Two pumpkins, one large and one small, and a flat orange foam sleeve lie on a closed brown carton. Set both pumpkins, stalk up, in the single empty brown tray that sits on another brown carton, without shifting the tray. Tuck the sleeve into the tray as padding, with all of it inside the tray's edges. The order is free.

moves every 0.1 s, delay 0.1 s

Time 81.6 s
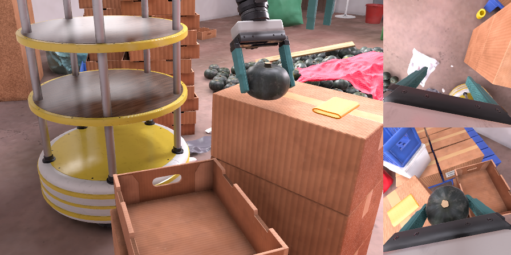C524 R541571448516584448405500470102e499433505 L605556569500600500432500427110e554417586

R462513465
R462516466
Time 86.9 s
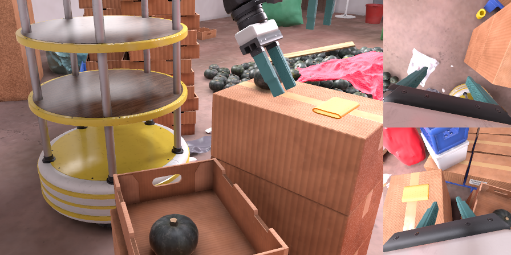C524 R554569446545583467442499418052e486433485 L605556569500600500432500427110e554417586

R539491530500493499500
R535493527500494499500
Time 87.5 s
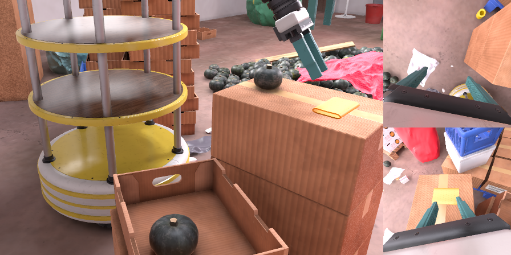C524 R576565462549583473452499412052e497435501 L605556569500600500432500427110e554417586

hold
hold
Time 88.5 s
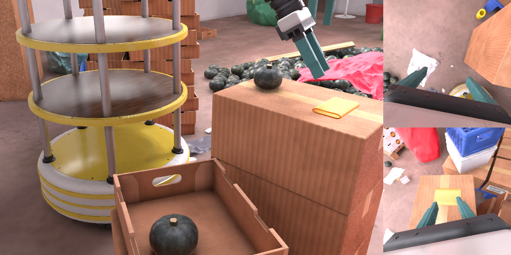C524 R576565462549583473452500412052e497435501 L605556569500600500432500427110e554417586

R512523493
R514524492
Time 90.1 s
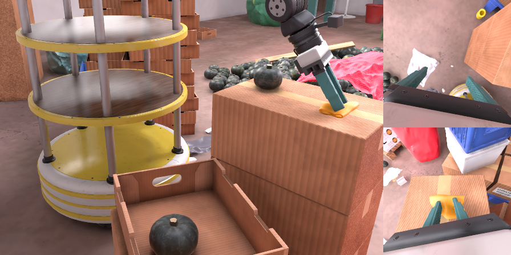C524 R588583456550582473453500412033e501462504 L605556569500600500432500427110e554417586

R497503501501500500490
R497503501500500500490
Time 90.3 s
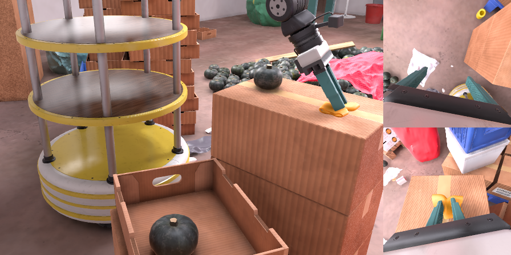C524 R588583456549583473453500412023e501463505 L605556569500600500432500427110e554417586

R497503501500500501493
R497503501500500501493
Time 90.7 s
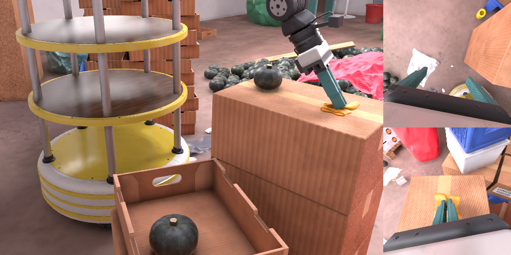C524 R588583456549583473453499412006e501463505 L605556569500600500432500427110e554417586

R497492501
R497479501
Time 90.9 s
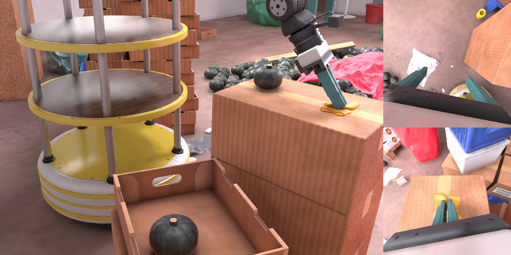C524 R588582456549583473453499412006e501462505 L605556569500600500432500427110e554417586

R498466500
R498461500
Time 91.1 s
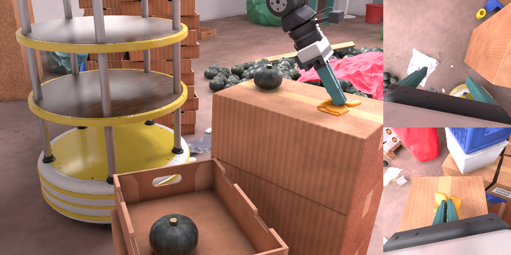C524 R588579456549583473453499412005e501458505 L605556569500600500432500427110e554417586

R499467500
R499477500
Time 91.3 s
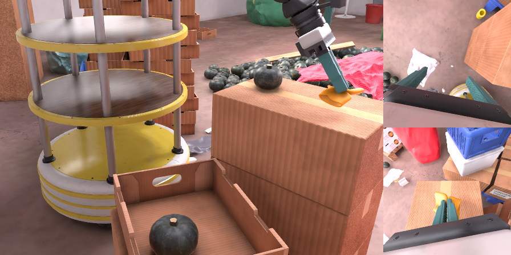C524 R588570456549583473453499412005e501449505 L605556569500600500432500427110e554417586

R498489500
hold
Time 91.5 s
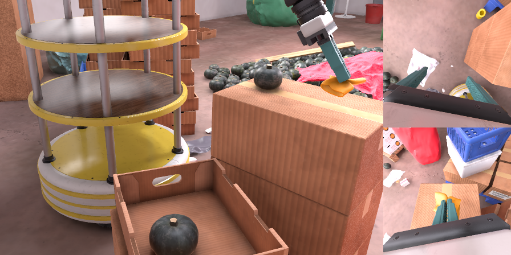C524 R588565456549583473453499412005e501445505 L605556569500600500432500427110e554417586

R499499500
hold
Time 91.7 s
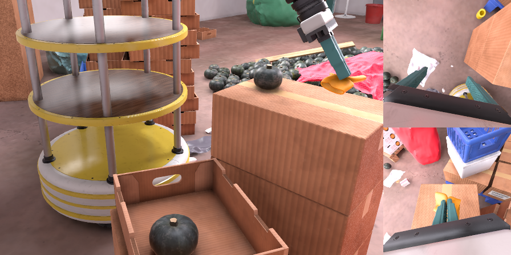C524 R587565456549583473453499412005e501444505 L605556569500600500432500427110e554417586

R497498499
R488495496501503500500
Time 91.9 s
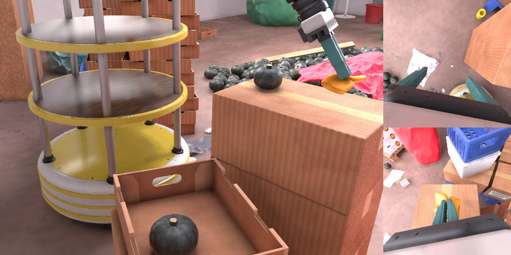C524 R588564456549583473453499412005e501444505 L605556569500600500432500427110e554417586

R478491492501506500500
R466490488501510500500
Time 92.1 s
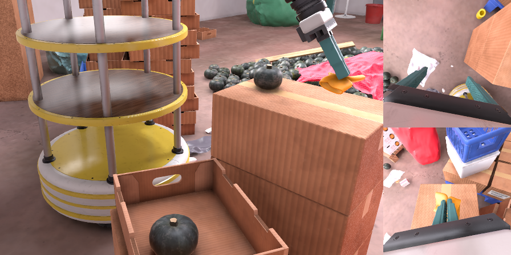C524 R586564456548583473451500413005e500442505 L605556569500600500432500427110e554417586

R456494484502513501500
R451500482502514501500
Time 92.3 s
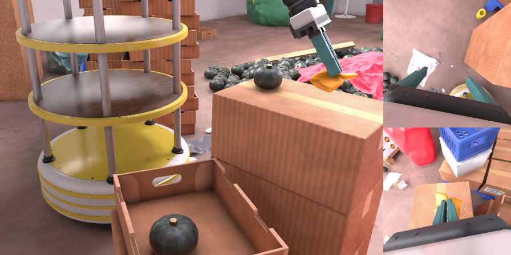C524 R579562453546583470445500416005e499437503 L605556569500600500432500427110e554417586

R450507482502515501500
R451511482502516501500e494498490
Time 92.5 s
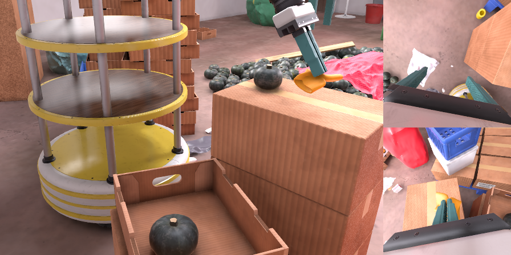C524 R568562449543584467437501423005e497432501 L605556569500600500432500427110e554417586

R452513482502517501500e495501491
R453515483502517501500e497505493
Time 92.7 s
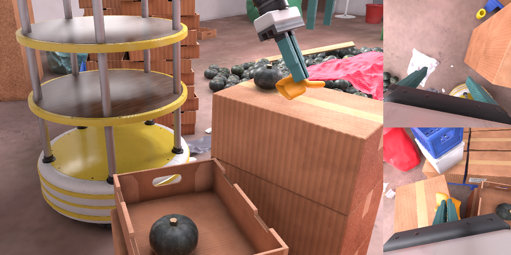C524 R558564446538585463428502431005e495431498 L605556569500600500432500427110e554417586

R454516484501517501500e499508495
R455517485502517501500
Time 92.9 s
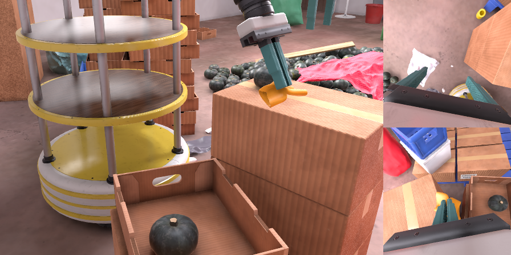C524 R548567442532586460419503441005e494431496 L605556569500600500432500427110e554417586

R457519485502517502500
R460521486502517502500
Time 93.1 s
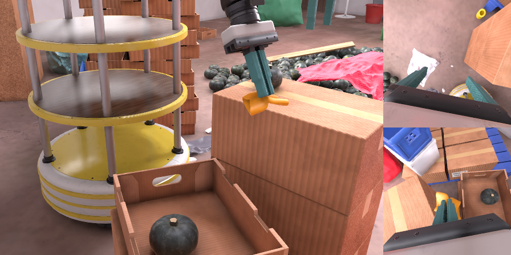C524 R538571439526586457412503452005e493432494 L605556569500600500432500427110e554417586

R462523488502517501500
R463525487502517501500
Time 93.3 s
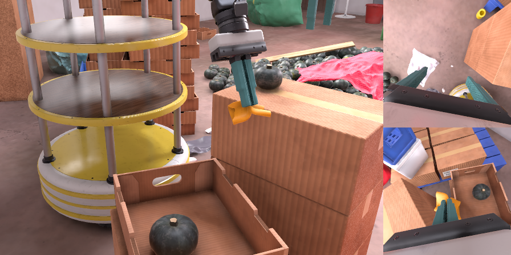C524 R530576436520588456407502463005e493436494 L605556569500600500432500427110e554417586

R465528488502517501500
R467531490502517501500
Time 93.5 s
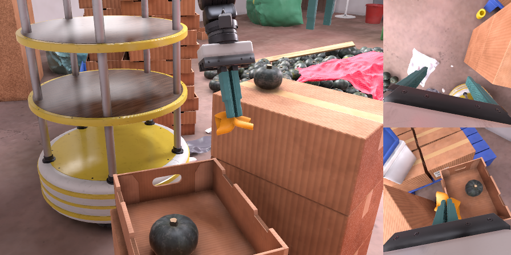C524 R521582433513588455403502476005e494440493 L605556569500600500432500427110e554417586

R467534490502517501500
R468537490501516501500
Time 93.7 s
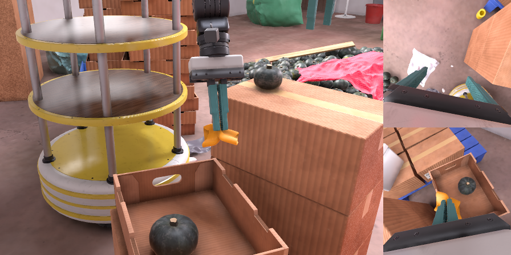C524 R514589431507589455401502489005e495447494 L605556569500600500432500427110e554417586

R468540491501515501500
R471542492501514501500
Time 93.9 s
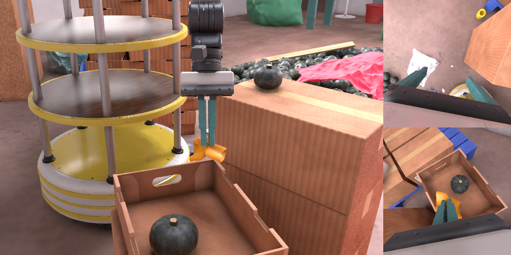C524 R507597428500590456400501501005e497457497 L605556569500600500432500427110e554417586

R474543492501512500500
R481545495501507500500
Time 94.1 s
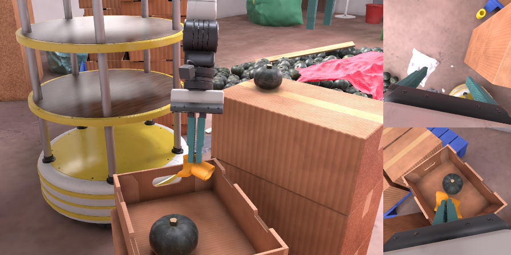C524 R501606426495590457401500512005e499471503 L605556569500600500432500427110e554417586

R487547496500503500500
R494543499
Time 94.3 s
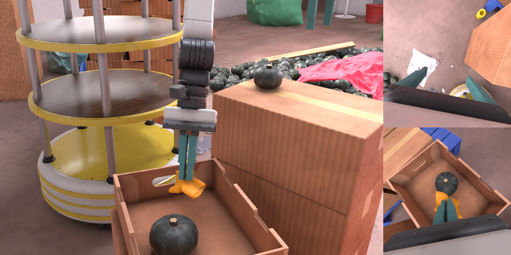C524 R497616425492591459402500519005e496484506 L605556569500600500432500427110e554417586

R497538501e477543499
R498530501e479526488
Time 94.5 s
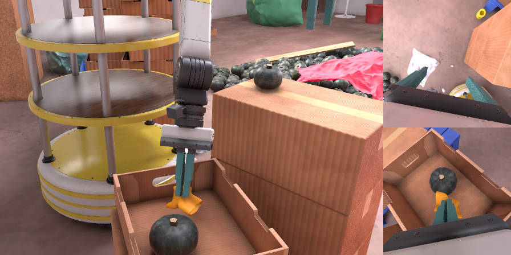C524 R496626425491591459402500519005e492496508 L605556569500600500432500427110e554417586

R499521500e482514481
R499516500500500500500e483508480
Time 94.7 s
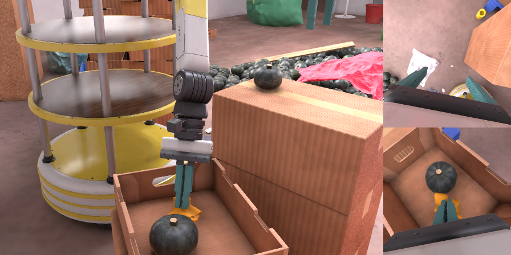C524 R495634425491591458402499519005e488502506 L605556569500600500432500427110e554417586

R499513500e483508480
R500508499500500499540e487506485
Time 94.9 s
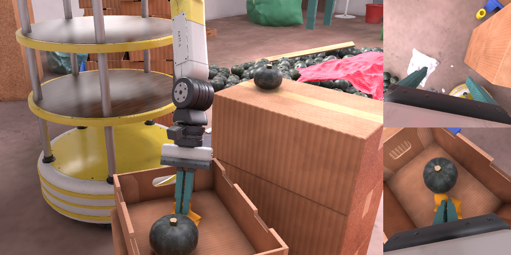C524 R495637425491591458402499519005e484504502 L605556569500600500432500427110e554417586

R501502498e493504493
Re497503498
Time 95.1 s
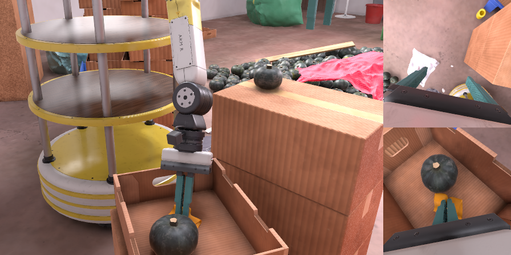C524 R495640425491591458402499519005e482505499 L605556569500600500432500427110e554417586

hold
hold
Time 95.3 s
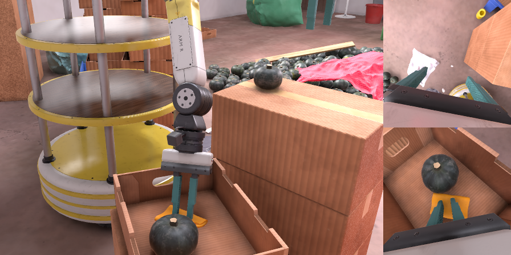C524 R496640425492591458402500519033e481505498 L605556569500600500432500427110e554417586

hold
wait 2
R499488500
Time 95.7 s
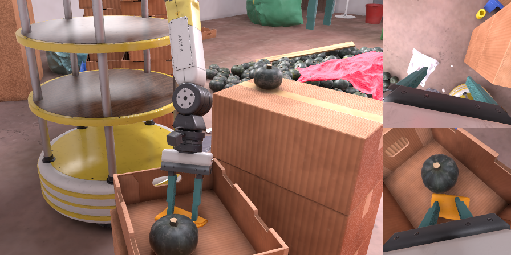C524 R495640425492591458402500519045e481505498 L605556569500600500432500427110e554417586

R499474501500500500540
R502461503500500500540
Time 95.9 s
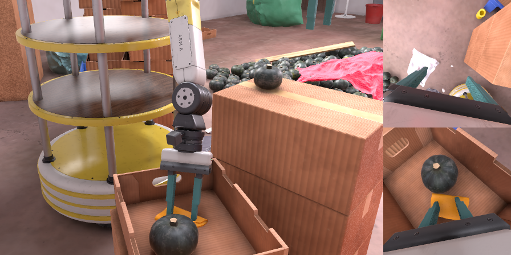C524 R495638425492591458402500519045e483502498 L605556569500600500432500427110e554417586

R504454506500499500540
R508451511501495500540
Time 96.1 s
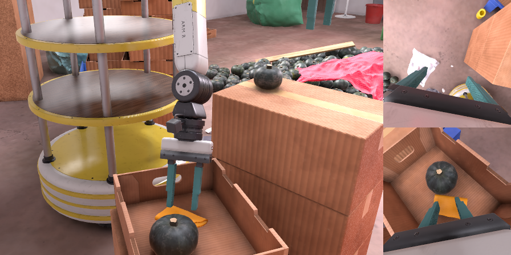C524 R496630425492591458402500519045e488493498 L605556569500600500432500427110e554417586

R512452517502490501540
R515454521503487502540
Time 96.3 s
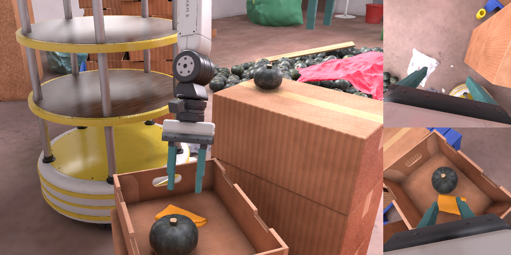C524 R497619427494591458401500516062e494480498 L605556569500600500432500427110e554417586

R517455524503486502527
R517456524503485502500
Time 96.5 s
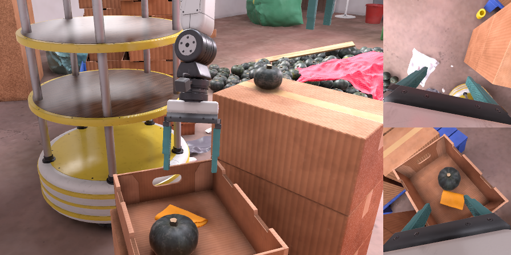C524 R501609432497591459400499506102e497468499 L605556569500600500432500427110e554417586

R517456524503484502500
R518457525504483502500
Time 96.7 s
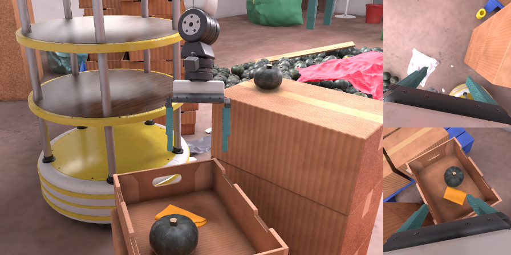C524 R505599437500592461400498494110e499457500 L605556569500600500432500427110e554417586

R518458526504484502500
R518460526503484502500
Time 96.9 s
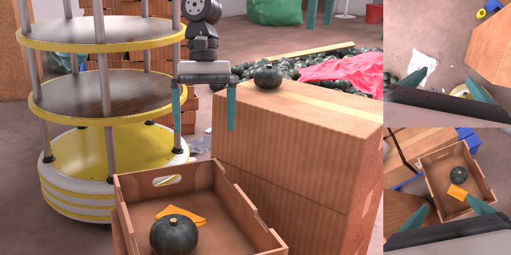C524 R509590443504593464402497481110e499445502 L605556569500600500432500427110e554417586

R519463527503483502500
R518466527504483503500
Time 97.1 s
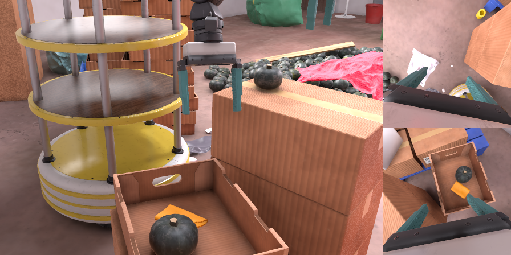C524 R513581449507594466405496470110e499436504 L605556569500600500432500427110e554417586

R518470526504483502500
R518474526503483502500
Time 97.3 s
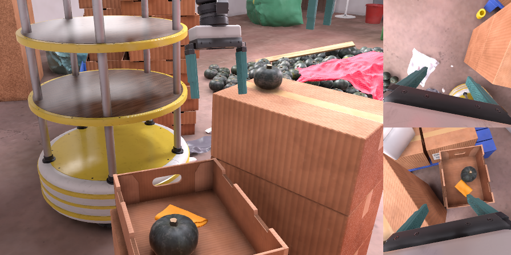C524 R518574455509595470410495457110e497427505 L605556569500600500432500427110e554417586

R518477527503483502500
R519480528504483502500
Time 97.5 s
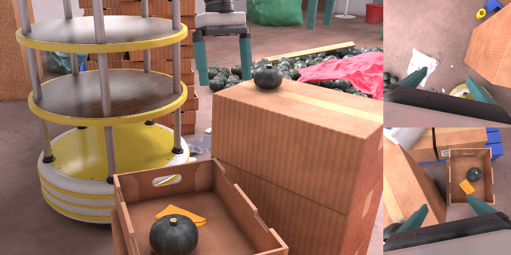C524 R522568460512596473416495445110e496421506 L605556569500600500432500427110e554417586

R519483529504483502500
R522485533504484501500
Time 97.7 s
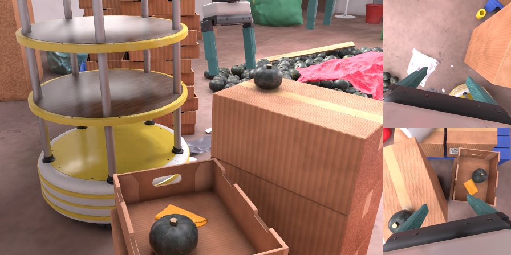C524 R526564466513596477424495435110e494416507 L605556569500600500432500427110e554417586

R525487538503484501500
R528491541503483502500e500498501
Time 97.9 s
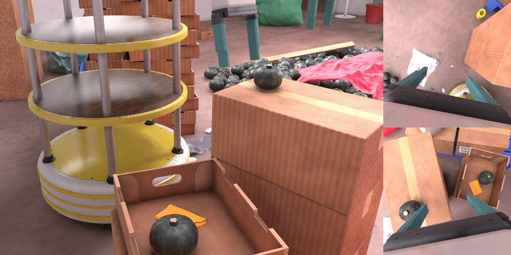C524 R531560474515597482433496426110e492413507 L605556569500600500432500427110e554417586

R529496543503484502500
R527502539503486501500
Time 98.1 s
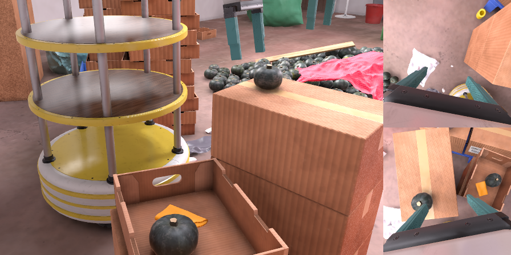C524 R538558483516598486444497417110e493412509 L605556569500600500432500427110e554417586

R524506538503488501500
R517506527502492501500
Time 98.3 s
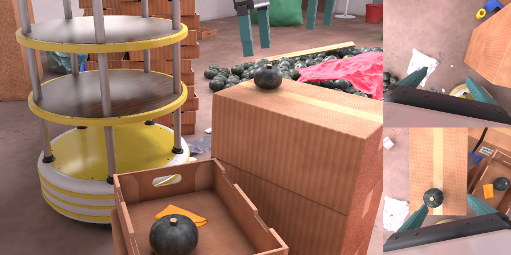C524 R544559491516598489453498412110e494413510 L605556569500600500432500427110e554417586

R511505518502495500500
R505503508
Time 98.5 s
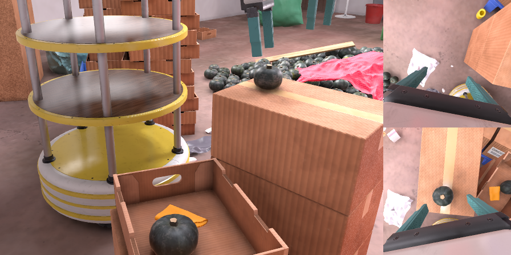C524 R548560498515598492459499409110e496416511 L605556569500600500432500427110e554417586

hold
hold
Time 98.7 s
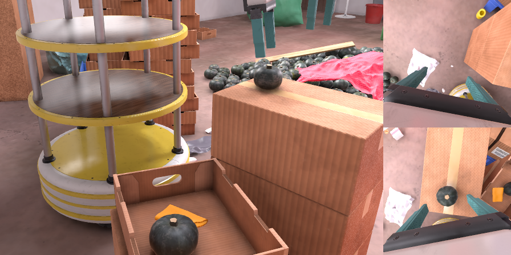C524 R550561500516599493461500408110e496417511 L605556569500600500432500427110e554417586

hold
R501511499
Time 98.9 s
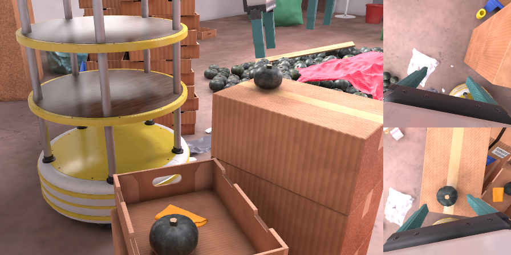C524 R550561500516599493461500408110e496417511 L605556569500600500432500427110e554417586

R503523498
R504528497
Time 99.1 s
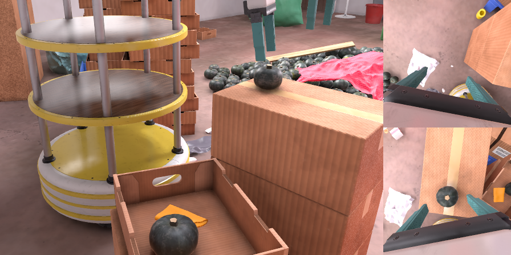C524 R550565500516599493461500408110e497419511 L605556569500600500432500427110e554417586

R504527497
R503525498
